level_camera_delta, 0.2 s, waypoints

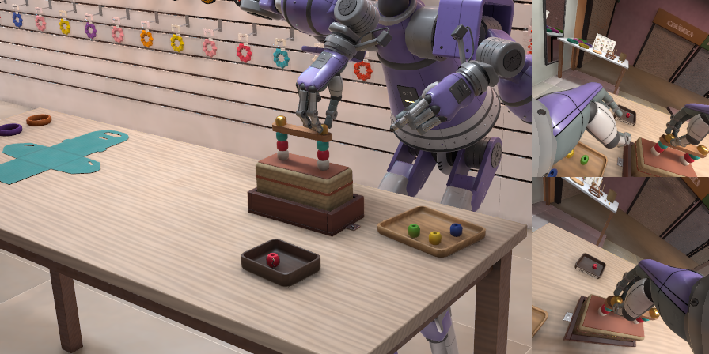R 83 531 1630, 0 100 -1, -82 0 -58, 12, tips 14 34 123, 24 62 125, 6 61 124, -10 43 56. L 221 509 1557, -78 57 25, 30 0 95, 22, tips 15 -21 124, 15 -73 125, 6 -43 74, -10 -40 66. Base. Camera 736, -2 36 93, 100 5 0

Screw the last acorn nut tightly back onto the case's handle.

R500502500501532500488t503518494i498491497m500493497r500499500 L500500499t500500500i500501500m500500500r500500500 B500500500
